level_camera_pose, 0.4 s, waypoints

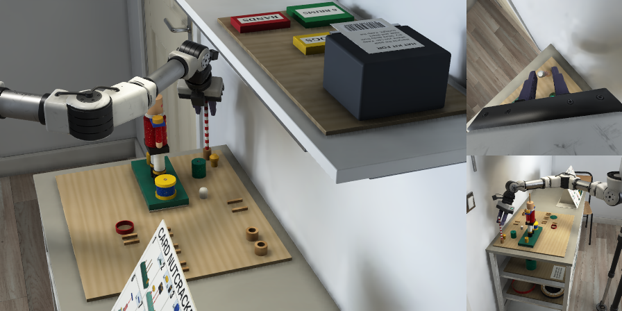R -78 884 1873, 10 87 49, 98 1 -21, 30. Base. Camera 1044, 0 48 88, 100 1 0
R481721718510587549598501479030 B500500500

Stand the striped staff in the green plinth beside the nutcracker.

R481722718510587549598500479008
